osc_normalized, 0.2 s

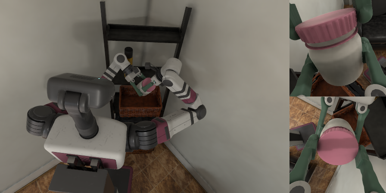R 391 -209 1328, 23 39 -89, 84 -54 -2, 73. L 403 -189 1270, -44 -75 -50, -86 50 0, 80. Camera -183 -171 2012, 58 -2 -81, 9 -99 10

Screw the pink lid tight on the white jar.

[0.000, 0.000, 0.000, 0.000, 0.000, 0.000, -0.21, 0.000, 0.000, 0.000, 0.000, 0.000, 0.000, -0.32]
